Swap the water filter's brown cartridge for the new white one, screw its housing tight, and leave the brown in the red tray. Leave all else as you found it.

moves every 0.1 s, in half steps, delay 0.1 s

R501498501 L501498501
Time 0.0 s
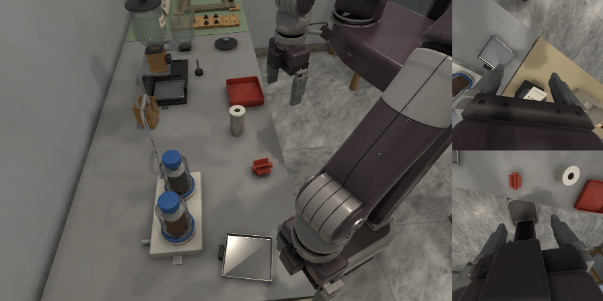C550 R530616396500600500456500590094e556498418 L526635290501600501544500410094e567529318

R501492501 L501492501
R501480501e500482500 L501478501e500482500
R501464501e499466499 L501462501e500466500
R501456501e499458499 L501454501e499460499
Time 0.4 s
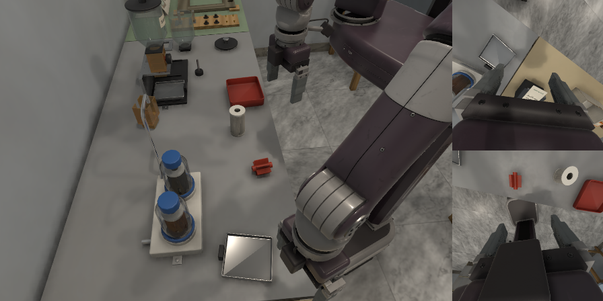C550 R530614396500600500456500590094e556496419 L526633290501600501544500410094e568527319

R503460503e497462497 L501460501e499462499
R503474503e494472495 L501474501e496474499
hold
hold
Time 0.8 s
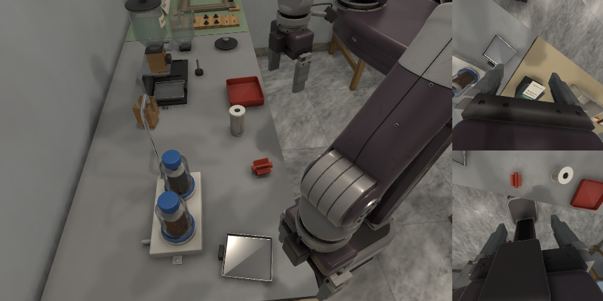C550 R530606396500600500456500590094e556488418 L526625290501600501544500410094e567519318

hold
R501496501
hold
B501501497
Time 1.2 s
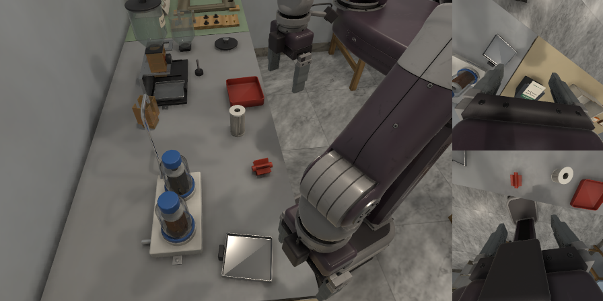C550 R530606396500600500456500590094e556488418 L526625290501600501544500410094e567519318

B506504487
B514509472
B522514456
L496502496 B528518444
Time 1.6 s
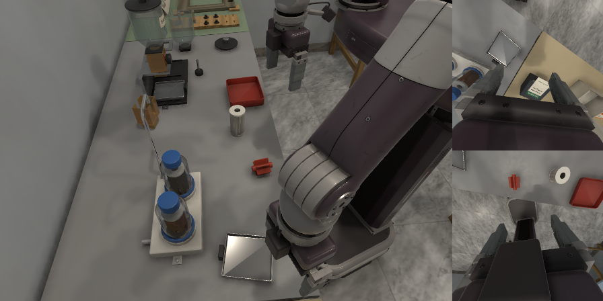C550 R529606397500600500460500591094e554488418 L520624292501600500541500409094e562519318

B532520436
B534520432
B533520433
B529518439
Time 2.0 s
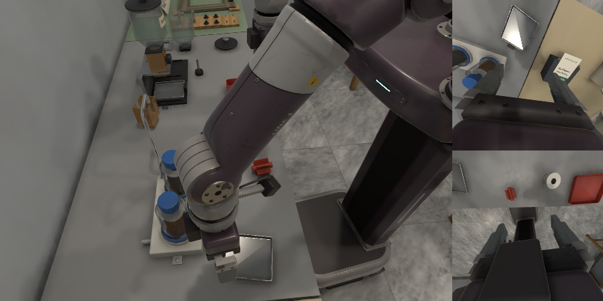C550 R519606400500600501477499597094e549488416 L491625297501600501523500403094e538519316

B524515450
B517511465
B509506481
hold
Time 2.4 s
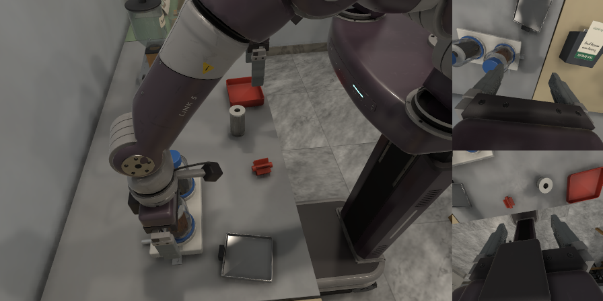C550 R512606405500600500492500600094e545488416 L469625308501600500508500400094e518519319

hold
hold
hold
hold
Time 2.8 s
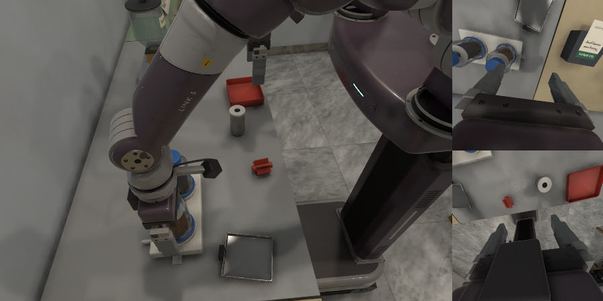C550 R512606405500600500493500600094e544488416 L469624309501600500507500400094e517519319

hold
hold
hold
L502496507500514500500
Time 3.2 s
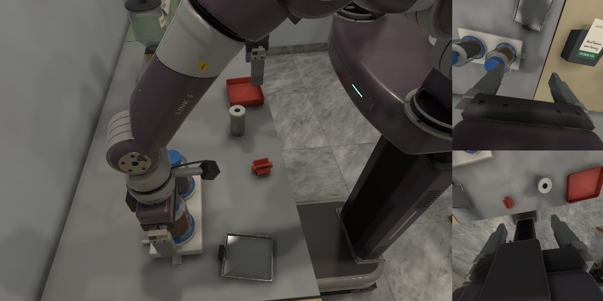C550 R512606405500600500493500600094e544488416 L468625309501600500507500400094e517519319

L498494514500534500496
L492492523499560501500
L490490529499582501496
L491490533500596500500
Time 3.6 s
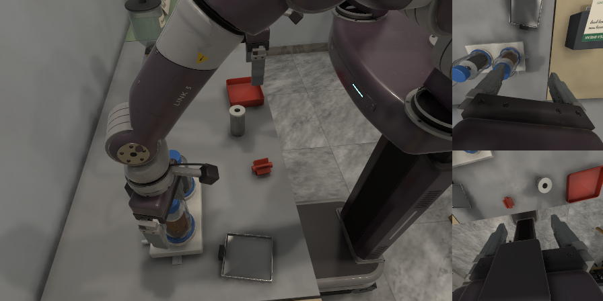C550 R512606405500600500493500600094e544488416 L467624312501600500474500403087e517519321

L490490534500602500497
L491492533499602501500
L491494530499600501496
L493496529500600500500
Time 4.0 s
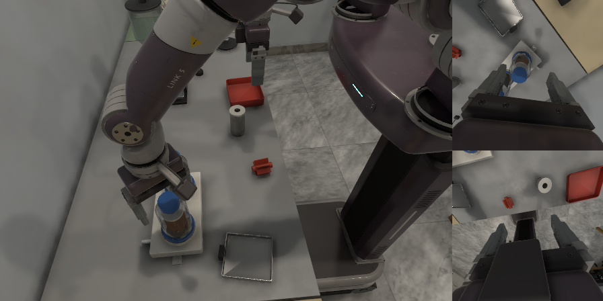C550 R512606405500600500493500600094e544488416 L464622319500600499415500448080e516518325

L491498527500600500497
L492500526499602501500
L495504523499602501497
L495508523500600500500
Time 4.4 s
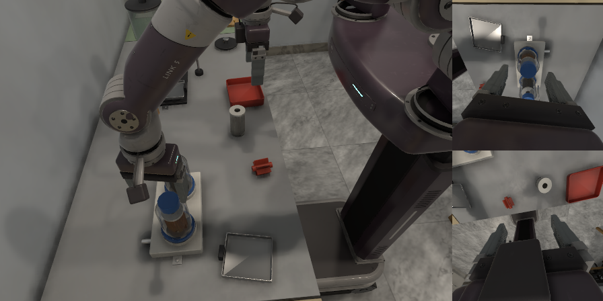C550 R512606405500600500493500600094e544488416 L462622324500600499402500521074e515519329

L494512524500600500497
L495520520500598500500
L498524514500592500500
L499520507500570500500
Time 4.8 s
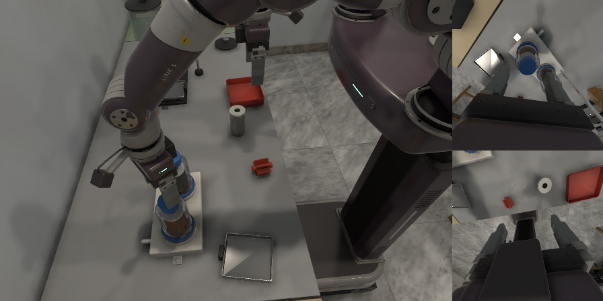C550 R512606405500600500493500600094e544488416 L461626329500600500443500582071e514522331

L500514503499544501500
L501506501499522501500
L503500500
hold
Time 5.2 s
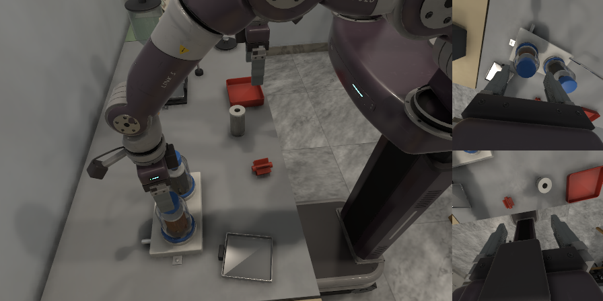C550 R512606405500600500493500600094e544488416 L460629330500600500469500595071e513525332

hold
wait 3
L504496501
hold
hold
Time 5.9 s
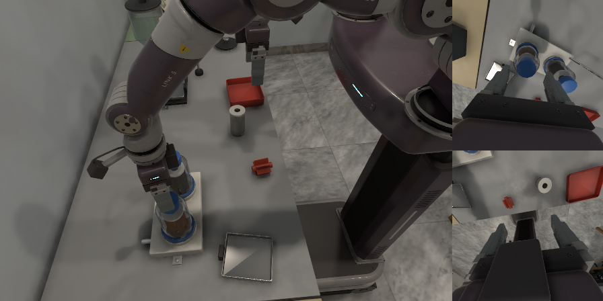C550 R512606405500600500493500600094e544488416 L460629329500600500469500595071e513525332

hold
L503508500
L504520498
L506534500
L506540500
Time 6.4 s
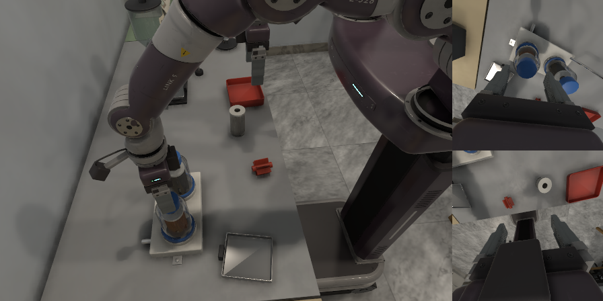C550 R512606405500600500493500600094e544488416 L461631329500600500469500595071e512526332

L506536500501500499500
L504526498
L504512498
hold
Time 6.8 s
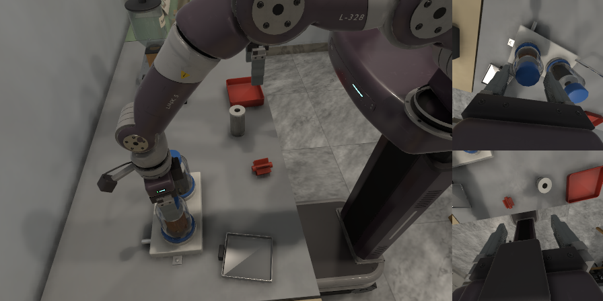C550 R512606405500600500493500600094e544488416 L461639329501600500469500595071e510532331

hold
L501498501
L501498501499500501460
L501498501500500500460
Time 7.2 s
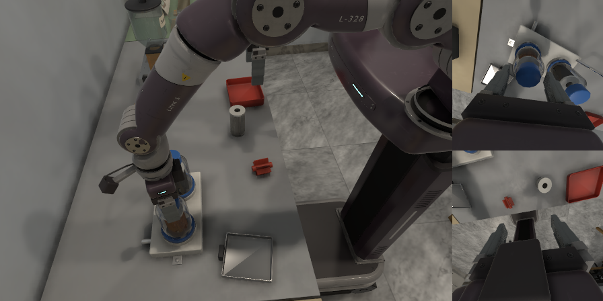C550 R512606405500600500493500600094e544488416 L462639329501600500469500595071e510532331

L501498501500500500460
L503498500500500500490
L503498500500500500490
L503498500500500500490
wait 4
L503498500500454500500
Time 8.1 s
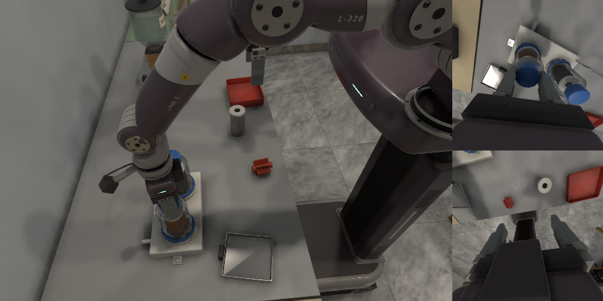C550 R512606405500600500493500600094e544488416 L462640329501600500468500595046e510532331

L503498500500408500500
L503498500500390500500
L503498500501390501500
L504498498501392501500
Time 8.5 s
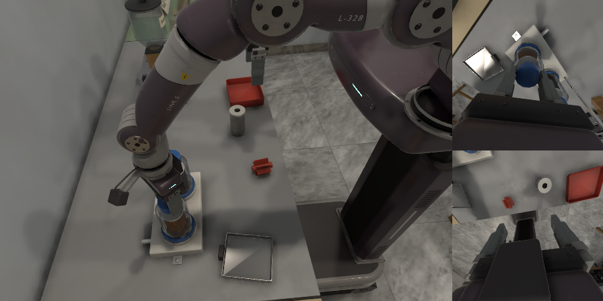C550 R512606405500600500493500600094e544488416 L461639329501600500424501565046e510532331

L504498498501392501500
L504498498500392500500
L504498498500390500500
L506498497500390500500
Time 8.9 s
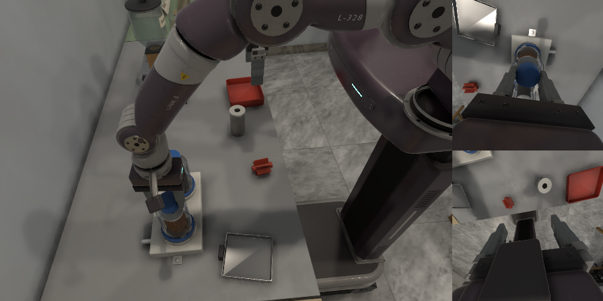C550 R512606405500600500493500600094e544488416 L461639329501600500400501490046e510532331

L506498497500392500500
L507498498500392500500
L507498498500392500500
L507498498500392500500
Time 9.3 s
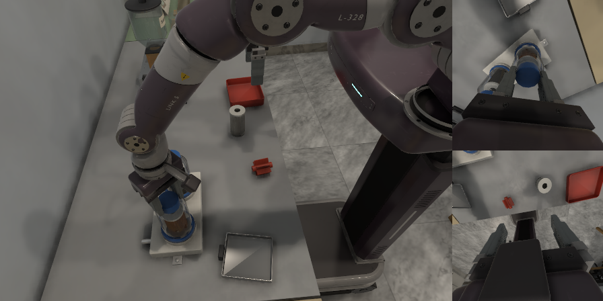C550 R512606405500600500493500600094e544488416 L461639329500600500432500427046e511532331

L507498498501392499500
L508498500501392499500
L508498500501390499500
L508498500501390499500
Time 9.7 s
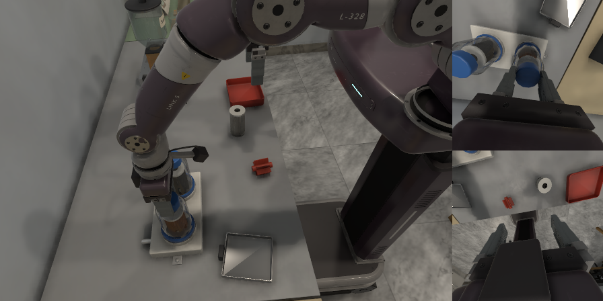C550 R512606405500600500493500600094e544488416 L461639329500600500516500401046e511532331

L507498501503392497500
L507498501503392500500
L507498501503392500500
L506498503503392500500
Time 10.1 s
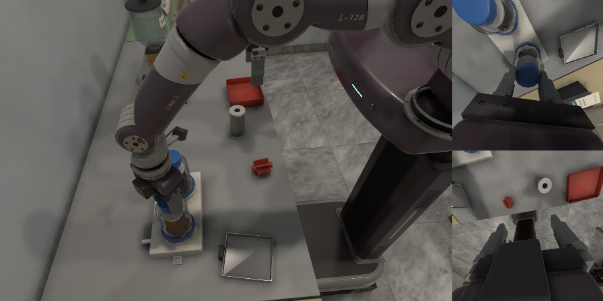C550 R512606405500600500493500600094e544488416 L461639329501600499584499445046e511532331

L506498503501392501500
L506498503501392501500
L506498503501390501500
L506498503500392500500
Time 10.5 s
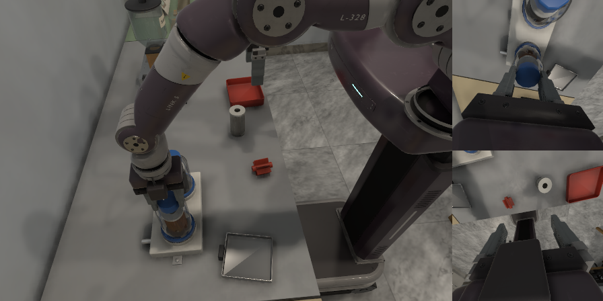C550 R512606405500600500493500600094e544488416 L461639329501600500597499523046e511532331

L503498503500392500500
L503498503500392500500
L503498503500398500500
L503498503500438500500
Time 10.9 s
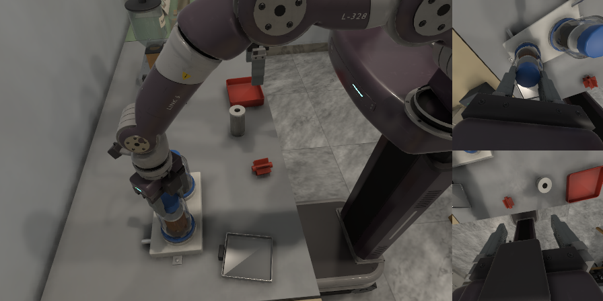C550 R512606405500600500493500600094e544488416 L462639329501600500558500581046e511532331

L501498501500478500512
L503498500500500500500
L503498500500514500500
L501498501500550500500
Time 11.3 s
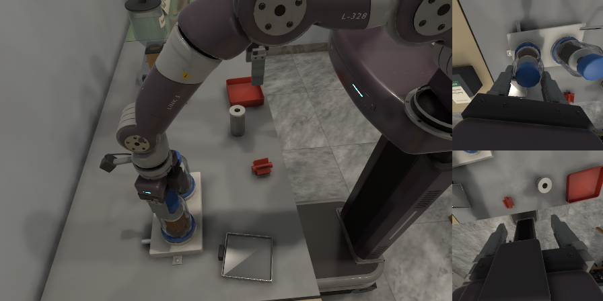C550 R512606405500600500493500600094e544488416 L462639329501600500524500597058e511532331

L501498501500588500500
L501498501500606500500
L503498500500608500500
L503498500500608500500
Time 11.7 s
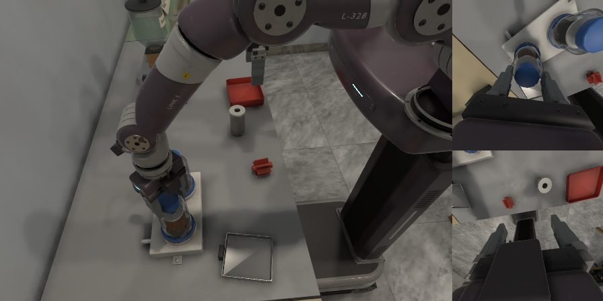C550 R512606405500600500493500600094e544488416 L462639329501600500572499570058e511532331

L503498500500608500500
L500498500500608500500
L501498501500608500500
L503498500500608500500
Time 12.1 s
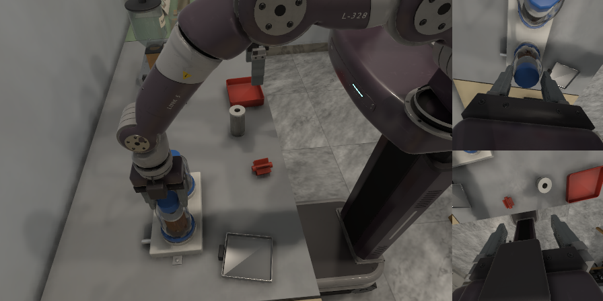C550 R512606405500600500493500600094e544488416 L462639329501600500600499495058e511532331

L503498500500608500500
L503498500500608500500
Re500500500 L501498501500608500500e494496500
L501498501500608500500
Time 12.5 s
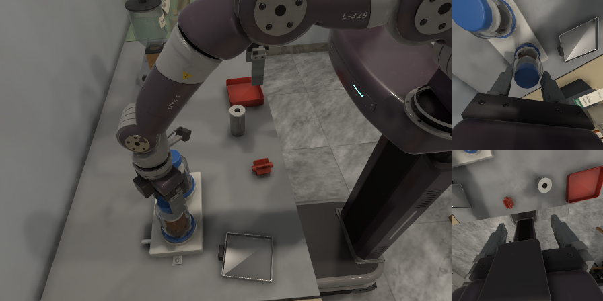C550 R512606405500600500493500600094e544488416 L462639329501600500565500424058e511532331

L503498500500606500500
L503498500500608500500
L503498500500608500500
L503498500499608501500
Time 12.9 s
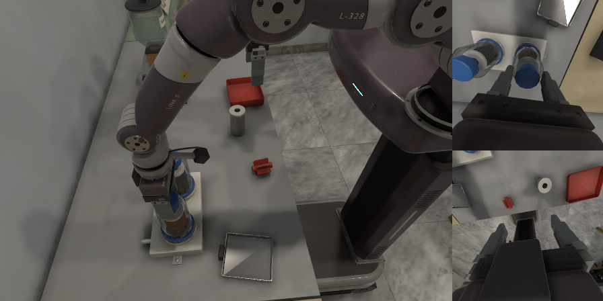C550 R512606405500600500493500600094e544488416 L462639329501600500490500400058e510531331

L501498501499608501500
L501498501500608500500
L503498500500608500500
L503498500499608501500
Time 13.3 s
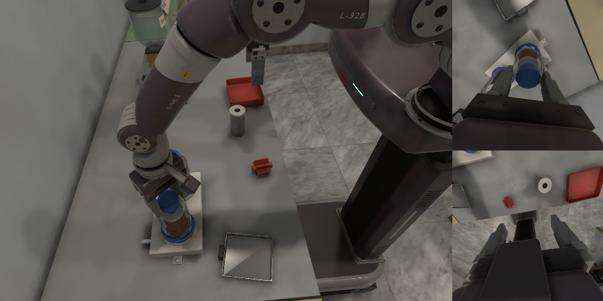C550 R512606405500600500493500600094e544488416 L462639329501600500421501439058e510531331

L501498501499608501500
L501498501500608500500
L503498500500608500500
L501498499499608501500
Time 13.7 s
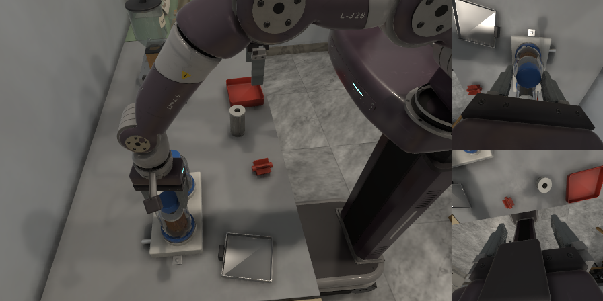C550 R512606405500600500493500600094e544488416 L462639329501600501401501515058e510531331

L500496500499608501500
L501496501500608500500
L501498501500600500500
L503498500500562500500
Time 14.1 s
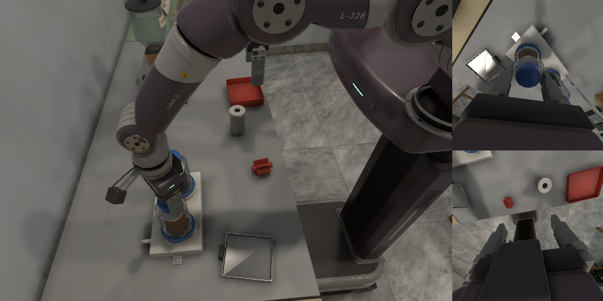C550 R512606405500600500493500600094e544488416 L462638329501600500444500583058e511531331

L503498500
hold
hold
L501498501499498501460
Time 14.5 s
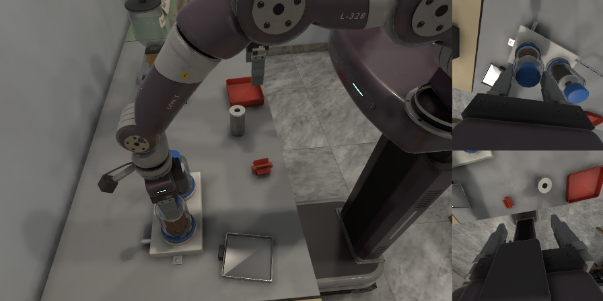C550 R512606405500600500493500600094e544488416 L462639329501600500468500595058e510532331

L501498501499498501460
L503498500500496500460
L503498500500486500490
L503498500500450500490
